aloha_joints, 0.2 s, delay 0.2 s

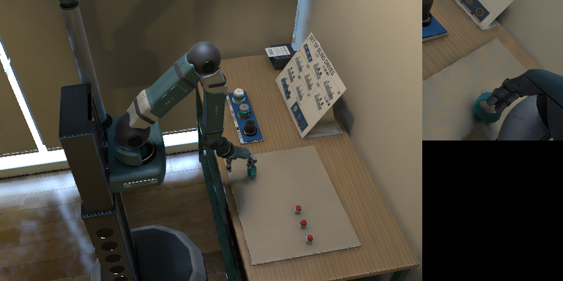R joints -4 40 143 -40 0, 439 41 72, 1 0 -100, 100 7 1, 64, tips 15 7 125, 24 86 125, 6 86 125. Torso joints 677. Base. Camera 120 -1072 1434, 13 68 -72, 98 -20 -1
[-0.068, 0.700, 2.492, -0.702, -0.003, 0.67, 0.015, 0.007, 0.125, 0.024, 0.086, 0.125, 0.006, 0.086, 0.125, 0.677, 0.000, 0.000, 0.000]

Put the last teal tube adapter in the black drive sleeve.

[-0.065, 0.688, 2.444, -0.636, 0.005, 0.67, 0.015, 0.007, 0.125, 0.024, 0.086, 0.125, 0.006, 0.086, 0.125, 0.677, 0.000, 0.000, 0.000]
